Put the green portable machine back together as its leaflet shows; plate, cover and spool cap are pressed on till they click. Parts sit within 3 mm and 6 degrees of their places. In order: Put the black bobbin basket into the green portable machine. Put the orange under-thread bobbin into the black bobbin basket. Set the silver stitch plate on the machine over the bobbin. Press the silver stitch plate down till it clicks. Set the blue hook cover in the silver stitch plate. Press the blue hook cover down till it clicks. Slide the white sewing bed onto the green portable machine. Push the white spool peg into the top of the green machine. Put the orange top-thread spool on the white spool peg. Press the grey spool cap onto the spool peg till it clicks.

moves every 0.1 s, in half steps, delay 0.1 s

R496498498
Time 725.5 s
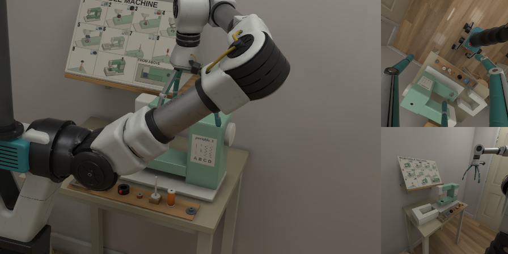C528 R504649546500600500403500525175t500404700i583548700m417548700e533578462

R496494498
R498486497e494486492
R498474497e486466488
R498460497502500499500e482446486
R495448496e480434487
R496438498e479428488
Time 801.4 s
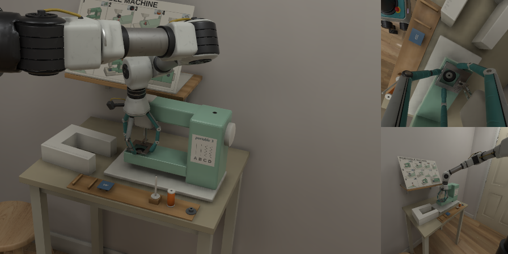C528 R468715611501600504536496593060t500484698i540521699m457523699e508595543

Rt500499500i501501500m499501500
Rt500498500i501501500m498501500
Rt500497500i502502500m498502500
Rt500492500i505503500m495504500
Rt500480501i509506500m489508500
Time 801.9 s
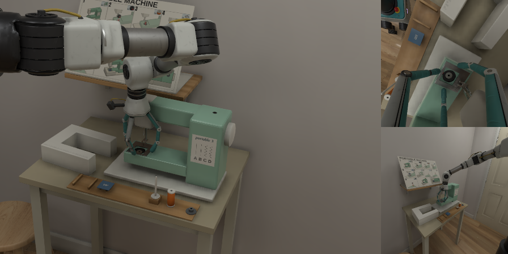C528 R468715611501600505536495593066t500480698i542522700m455524699e508595543

Rt500473502i509506500m486510500
Rt500479501i505504500m488509500
Rt500489500i500501500m497503500
Ri497499500m504498500
Ri496498500m506496500
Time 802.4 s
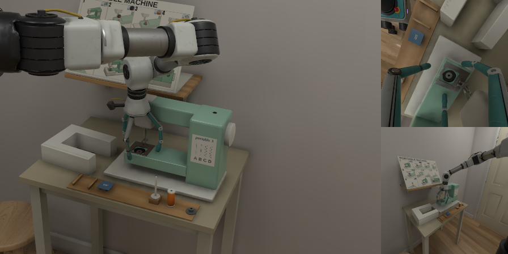C528 R468715611501600505536495593103t500451699i550528700m441534699e508595543

Ri496498500m506496500
Ri496498500m505497500
Ri496498500
hold
hold
hold
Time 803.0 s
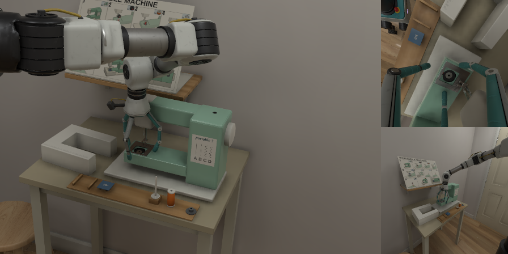C528 R468715611501600505536495593092t500451699i543525700m449529699e508595543

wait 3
R499488496502500499500t500506500i495497500m505497500
R499482498503500497500t500511500i490495500m510494500
R503484501509498495500t500511500i490494500m510494500
R503492503514496493500t500505500i496498500m510494500
R503498503t500503500i497498500m510494500
R501500502509498497500t500504500i495497499m504498500
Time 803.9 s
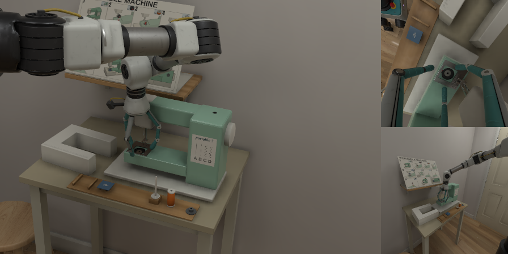C528 R468713611503599510535490593068t500462699i534520700m462522699e509594542

R500506500t500509499i489493498m507496499
R499514498502500499500t500499500i499500500m503498500
R497522497t500497500
R497524497
R497526497i504502501
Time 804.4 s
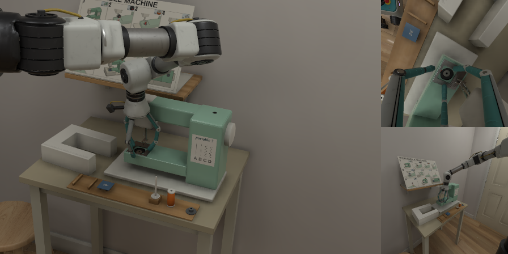C528 R469715612504599513534487593057t500464699i528516699m468518699e509595542

R499530496i505502501m501500501
R499530498i506502502
Ri507503502m502500502
R501528496i508503503
Ri510504504m503501503
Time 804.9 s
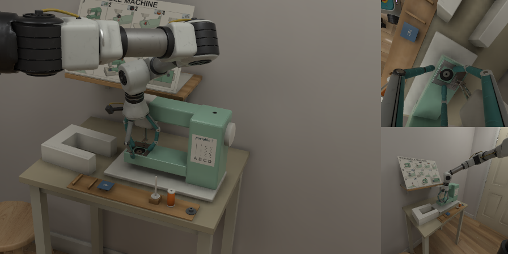C528 R469716612505599514534485593057t500464699i527516697m467518698e509595542

hold
Ri511505504
Ri512505504m503501503
Ri512505504m502500503
R499522496i513505505m502500504
R497508497i513506505
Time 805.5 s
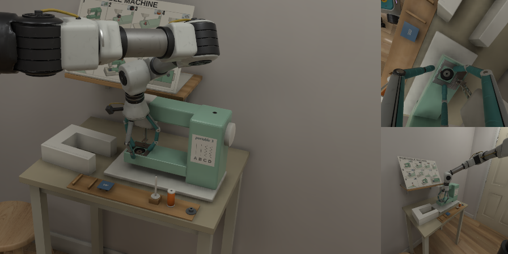C528 R469716612505599515534484593057t500464699i528517698m468518698e509595542

R496496493i514506504
R492488490i514506503
R482484472
R469486447494498502500i502500499
R458486426i493497498m500499499
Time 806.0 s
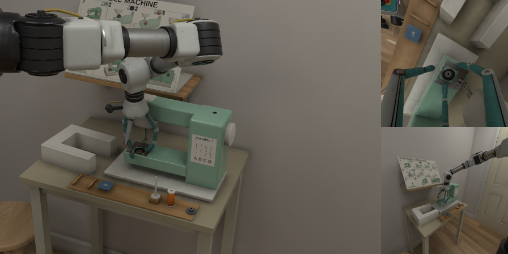C528 R468714610504599513534487593067t500464699i542523703m470519702e510595541

R451492413496498501500i490496498m499500498e516488478
R456494420496500501500i492497498e512492481
R464496438
R476496460m499500499
hold
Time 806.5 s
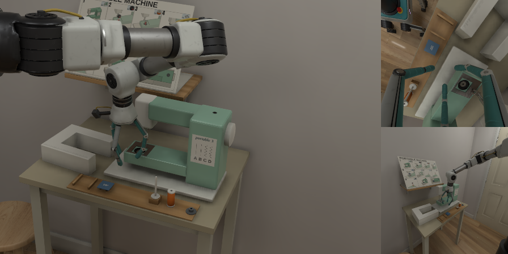C528 R460713595503599511534489594060t500464699i532518699m469519700e512593537

R494498489
hold
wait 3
Rt500491502i508504502m492504502
Rt500473505i521512504m479512504
Rt500456503i541523502m459523502
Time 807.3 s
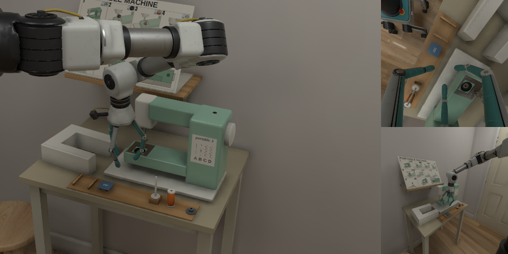C528 R459713593503599510534490594064t500462700i533519700m467519700e513593537

Rt500457499i542524498m458524498
Rt500473496
Rt500484497i513508497m487508497
hold
Rt500496499
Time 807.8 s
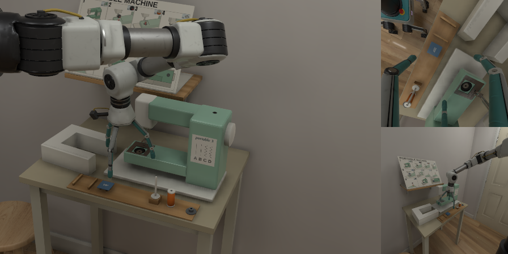C528 R459713594503599510534490594175t500408700i582547700m418547700e513593537

R497498497t500502500i498499500m502499500
R489500491t500509500i492496500m508496500
R480504486498498501500t500512500i490494500m510494500
R471506478t500511500i491495500m509494500
R468508475496498501500t500511500i491494500m509494500
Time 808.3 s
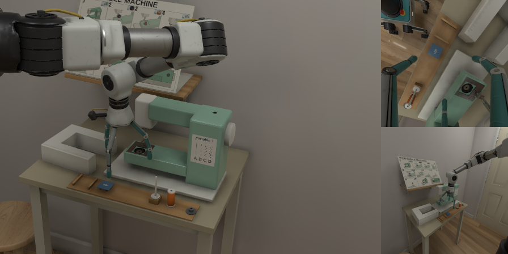C528 R457714592503600509533490594159t500415700i574543700m426543700e512593537

R466510474t500511500i491495500m509495500
R466512474496498501500t500511500i491495500m509495500
R466516474496498501500t500511500i491495500m509495500
R468520475t500511500i491495500m509495500
R469526479496498501500t500511500i491495500m509495500
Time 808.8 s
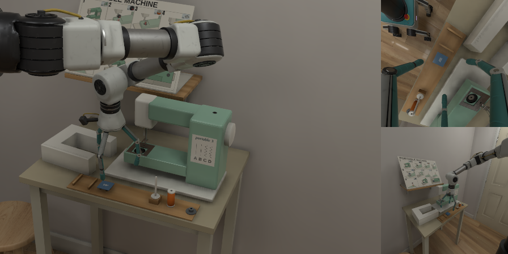C528 R451717587502600507532493594125t500433700i560535700m440535700e511595540

R473530482t500511500i491495500m510495500
R480534484496498499500t500511500i491494500m510494500
R482536485496500501500t500511500i491494500m510494500
R485536488496500501500t500511500i490494500m510494500
R489534491t500512492i490495500m510494499
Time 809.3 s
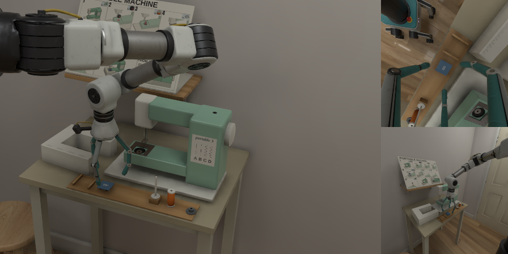C528 R446724584502600504532496595090t500451700i546526700m455526700e507599544

R492532494t500512481i490494492m510494488
R496530495t500512472i489494481m510494478
R497530497t500504487i490494472m507496477
R497528499t500503490i497499487m503499487e491510510
R497526499t500500498i499500493m501500495
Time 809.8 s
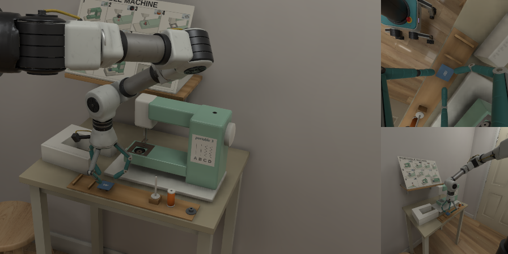C528 R445730583501600503532496595052t500467675i527516676m472516676e505602546

R499524498t500504495i499499504m503498501
Rt500500498i498499494m501499495
Rt500502499i498498499m502498499
Rt500504499i495497497m505497497
Rt500499500i501501498m499501499
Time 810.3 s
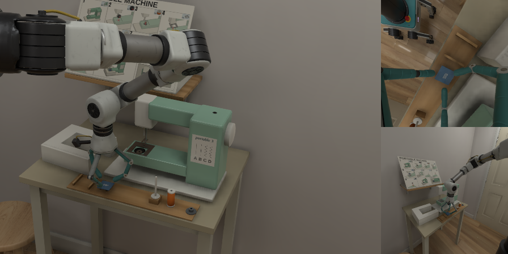C528 R445734583501600503532496595047t500470670i526515673m474515672e503604547

R497498497i502501497
hold
hold
R499510498500496500500
R500522500
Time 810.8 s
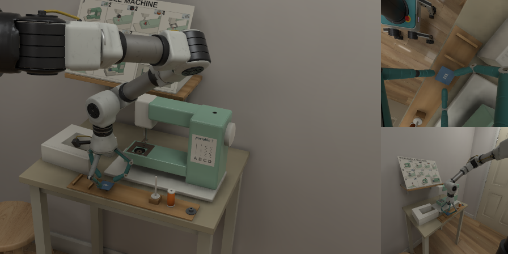C528 R445735583501600503531496595050t500469670i527515671m473516671e503604547

R500528500500496500500
R500524500
R499516498
hold
hold
